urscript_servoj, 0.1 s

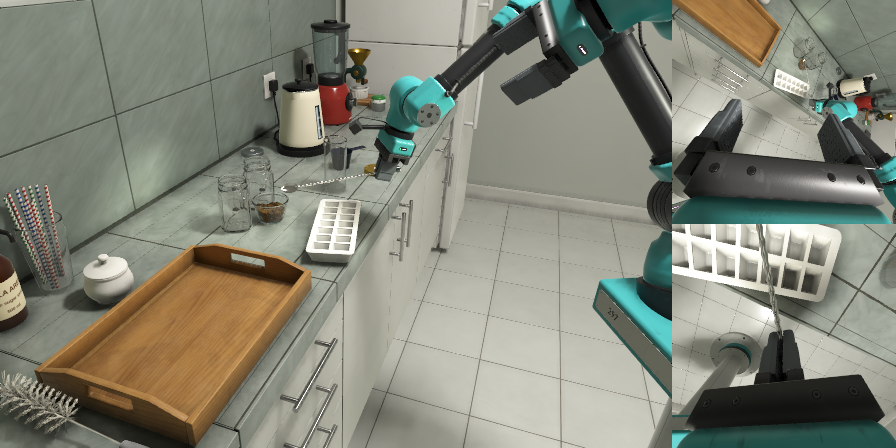R joints 14 22 108 -32 31 -3, 591 -478 134, 29 -3 -96, 18 -98 8, 4. L joints -47 9 114 -50 26 -99, 500 -54 462, 65 -44 -62, -15 -87 46, 94. Camera 794 630 593, -7 -88 -47, -100 8 0
servoj([0.2493, 0.3906, 1.8881, -0.5621, 0.5427, -0.0539]) # right
rq_move(244) # right
servoj([-0.8173, 0.1535, 1.9979, -0.8705, 0.4605, -1.7285]) # left
rq_move(0) # left

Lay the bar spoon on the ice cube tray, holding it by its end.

servoj([0.2538, 0.4377, 1.9761, -0.6368, 0.3776, 0.1344]) # right
rq_move(255) # right
